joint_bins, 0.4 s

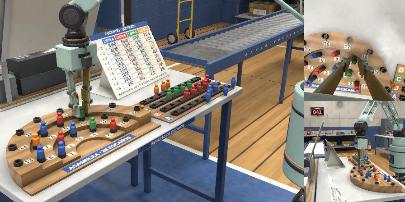R joints -39 50 86 0 44 39, 714 562 920, 0 0 -100, 0 -100 0, 34. Torso joints 150. Base. Camera -308 1374 1487, 59 -71 -39, -76 -64 0

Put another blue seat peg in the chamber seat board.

129 118 129 128 136 127 49 128 128 128 128
